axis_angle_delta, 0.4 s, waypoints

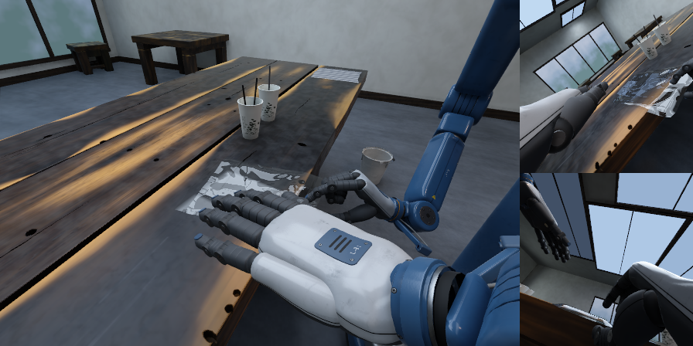R 496 -226 788, 92 -26 -30, 24 -25 94, 22, tips 21 36 176, 22 97 178, 9 62 105, -14 57 94, -31 55 84. L 674 -23 879, 13 -28 -95, -40 87 -31, 42, tips 79 -147 106, 38 -204 137, 6 -218 144, -25 -206 138, -56 -171 126. Camera 783 153 1210, -28 -77 -58, -94 33 2

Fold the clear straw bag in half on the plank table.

right position: 1.7 -1.8 0.0; rotation: -0.49 0.77 0.40 0.3; gripper: 2.2; thumb: 0.0 0.0 0.0; index: 0.0 0.0 0.0; middle: 0.0 0.0 0.1; ring: 0.0 0.0 0.1; little: 0.0 0.0 0.0
left position: 0.0 0.0 0.0; gripper: 4.2; thumb: 0.0 0.0 0.0; index: 0.0 -0.1 0.0; ring: 0.0 0.1 0.0; little: -0.1 -0.3 -0.5
